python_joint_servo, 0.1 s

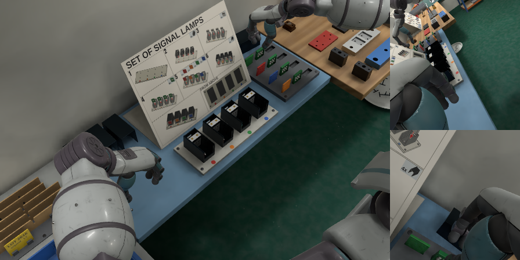R joints 83 58 -60 103 48 -66 44, 791 -328 91, 0 0 -100, 100 -1 0, 21, tips 21 38 153, 30 78 154, 6 79 154. L joints 110 77 -88 105 122 -70 -71, 597 381 166, 1 0 -100, 1 100 0, 62, tips 21 -16 153, 30 -99 155, 5 -99 155. Torso joints 439. Base. Camera 62 722 1173, 44 -44 -78, -71 -71 0
right.servo_j([1.440, 1.014, -1.045, 1.791, 0.839, -1.145, 0.776])
right.gripper.move(0.021)
right.move_thumb(0.021, 0.038, 0.153)
right.move_index(0.030, 0.078, 0.154)
right.move_middle(0.006, 0.079, 0.154)
left.servo_j([1.922, 1.346, -1.541, 1.828, 2.129, -1.222, -1.235])
left.gripper.move(0.062)
left.move_thumb(0.021, -0.016, 0.153)
left.move_index(0.030, -0.099, 0.155)
left.move_middle(0.005, -0.099, 0.155)
torso.move(0.439)
base.move(0.000, 0.000, 0.000)

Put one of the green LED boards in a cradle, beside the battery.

right.servo_j([1.433, 1.014, -1.047, 1.791, 0.830, -1.139, 0.781])
